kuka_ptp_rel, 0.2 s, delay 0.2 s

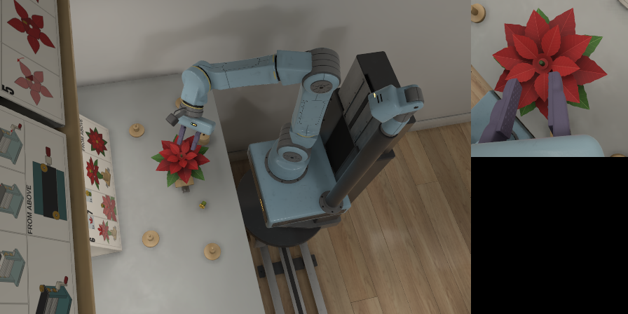R joints 27 -3 11 115 26 73 69, 452 21 181, 38 55 -74, 82 -57 0, 32. Torso joints 346. Camera 517 626 1337, -16 -41 -90, -97 22 8

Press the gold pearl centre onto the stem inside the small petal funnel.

PTP_REL {A1 -3.15, A2 1.40, A3 4.73, A4 -4.08, A5 -11.24, A6 1.88, A7 13.08}
GRIP(39.8)
